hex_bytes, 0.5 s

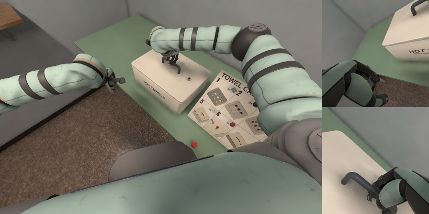R 61 439 502, -4 100 2, 76 1 65, 0, tips 13 35 103, 18 46 104, 4 46 104. L -203 407 323, 0 100 0, 22 0 -97, 29, tips 13 -19 104, 18 -60 105, 3 -60 105. Base. Camera 1404, 2 88 47, 100 -2 0

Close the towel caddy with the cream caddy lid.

7FC80282D800800800FFF800800800800800800800800800800800800800800800A5D800800800800800800800800800800800800
